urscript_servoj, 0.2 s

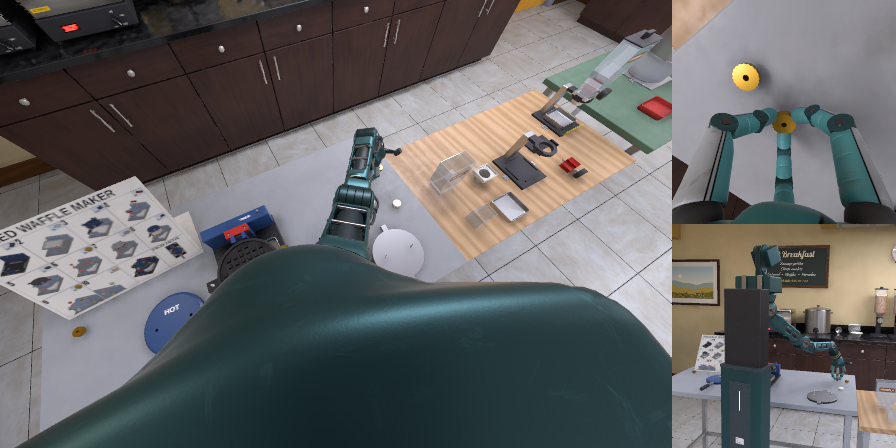R joints 29 47 39 -17 -50 -153, 596 -311 32, 0 0 -100, -66 75 0, 20, tips 0 -18 151, 16 9 151, -16 9 151. Torso joints 683. Base. Camera 89 -18 756, 41 -13 -90, -30 -95 0
servoj([0.5011, 0.8267, 0.6871, -0.2967, -0.8647, -2.6739])
rq_move(220)
set_thumb([0.000, -0.018, 0.151])
set_index([0.016, 0.009, 0.151])
set_middle([-0.016, 0.009, 0.151])
set_torso([0.683])
set_base([0.000, 0.000, 0.0000])

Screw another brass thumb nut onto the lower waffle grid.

servoj([0.5002, 0.8266, 0.6936, -0.2955, -0.8728, -2.6767])
rq_move(246)
set_thumb([0.000, 0.009, 0.135])
set_index([-0.017, -0.010, 0.125])
set_middle([0.018, -0.010, 0.125])
